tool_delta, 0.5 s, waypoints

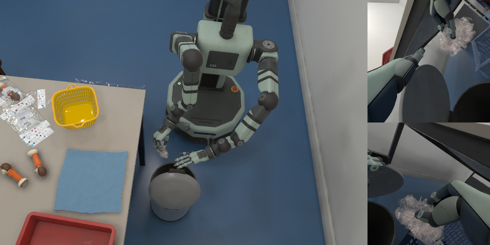R 14 1364 616, -1 88 -47, -78 -30 -55, 3, tips 15 25 105, 18 40 105, 3 40 105, -11 40 103. L 137 1393 555, -52 82 -24, 76 57 32, 24, tips 47 -87 63, 23 -121 82, 3 -126 89, -15 -122 82. Camera 1921, 8 87 49, 100 -9 0

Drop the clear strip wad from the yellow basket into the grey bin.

R512473618496516477497t498514496i499492496m500497498r500499499 L499504504497501498501t500500500i500501501m500497496r496511510
